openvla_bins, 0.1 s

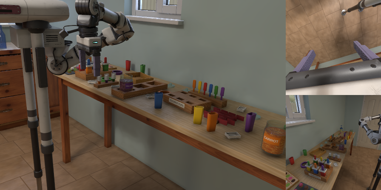R -197 -95 1011, -2 94 34, -57 -29 77, 110. Base. Camera 1407, 4 -95 -31

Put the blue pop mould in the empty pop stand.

127 131 127 135 119 119 162 128 128 128
